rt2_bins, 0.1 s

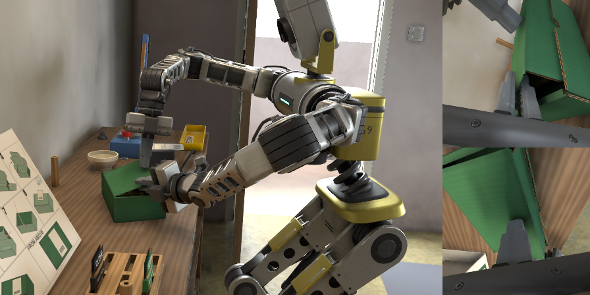R 463 -5 819, 10 26 -96, -99 -9 -13, 0. L 471 75 791, 62 -76 -20, -31 -1 -95, 5. Base. Camera 503 1254 1203, -18 -95 -26, -98 17 5

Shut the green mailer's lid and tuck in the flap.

0 128 128 128 129 128 129 255 128 128 128 128 128 128 254 128 128 128
